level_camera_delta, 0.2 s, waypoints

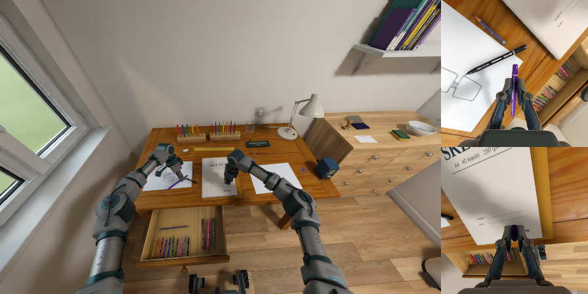R 44 753 474, -14 99 2, 98 14 -15, 11. L -231 743 490, 20 97 -13, 63 -23 -74, 10. Base. Camera 927, 0 70 71, 100 0 0

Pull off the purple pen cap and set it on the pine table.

R590510510497500485489 L460510510509530509490 B500500500
